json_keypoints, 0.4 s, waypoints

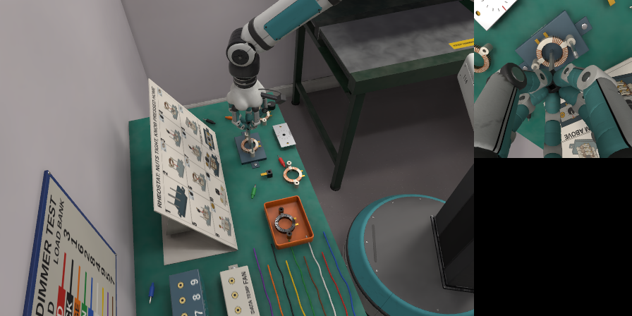R 701 1 126, 0 0 -100, 93 37 0, 13, tips 0 -15 146, 14 -4 146, 9 12 146, -9 11 147, -13 -4 146. Camera 555 717 884, 16 -60 -78, -98 -17 -7
{"arm": {"points": [700.7, 1.2, 246.4, 685.4, -4.8, 126.3, 716.5, 7.5, 126.4], "thumb": [0.0, -15.1, 146.3], "index": [13.8, -4.4, 146.5], "middle": [9.0, 11.7, 146.5], "ring": [-8.6, 11.4, 147.1], "little": [-12.8, -4.0, 146.4]}}

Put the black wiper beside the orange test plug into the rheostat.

{"arm": {"points": [699.1, -0.9, 236.9, 693.5, -3.1, 116.6, 712.1, 4.2, 117.3], "thumb": [0.0, -6.8, 141.7], "index": [1.6, -0.7, 139.5], "middle": [1.4, 1.9, 139.3], "ring": [0.2, 0.2, 139.1], "little": [-1.2, -0.5, 139.4]}}
